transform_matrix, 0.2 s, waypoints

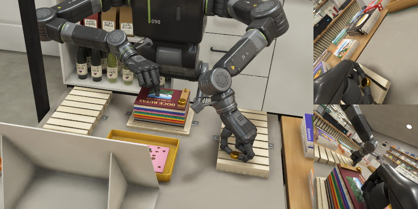R 500 61 884, 36 44 -83, 52 64 56, 0, tips 21 44 80, 17 48 125, 6 43 74, -10 40 66, -23 39 60. L 664 331 815, 0 0 -100, -47 -88 0, 10, tips 18 -29 106, 18 -64 108, 6 -44 67, -10 -40 59, -21 -41 54. Camera 1547 304 1531, -82 -19 -54, -24 97 2
right matrix: -0.772 0.524 0.359 0.500 0.635 0.638 0.435 0.061 -0.001 0.564 -0.826 0.884; gripper: 0.000; thumb: 0.021 0.044 0.080; index: 0.017 0.048 0.125; middle: 0.006 0.043 0.074; ring: -0.010 0.040 0.066; little: -0.023 0.039 0.060
left matrix: 0.880 -0.474 0.003 0.664 -0.474 -0.880 0.003 0.331 0.001 -0.004 -1.000 0.815; gripper: 0.010; thumb: 0.018 -0.029 0.106; index: 0.018 -0.064 0.108; middle: 0.006 -0.044 0.067; ring: -0.010 -0.040 0.059; little: -0.021 -0.041 0.054

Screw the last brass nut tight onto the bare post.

right matrix: -0.767 0.544 0.341 0.501 0.642 0.648 0.410 0.059 0.002 0.533 -0.846 0.861; thumb: 0.021 0.044 0.081; index: 0.021 0.029 0.115; middle: 0.006 0.044 0.074; ring: -0.010 0.040 0.067
left matrix: 0.880 -0.474 0.001 0.665 -0.474 -0.880 0.003 0.331 0.000 -0.003 -1.000 0.814; gripper: 0.000; thumb: 0.019 -0.039 0.102; index: 0.020 -0.052 0.102; middle: 0.006 -0.044 0.065; ring: -0.010 -0.041 0.058; little: -0.021 -0.041 0.052
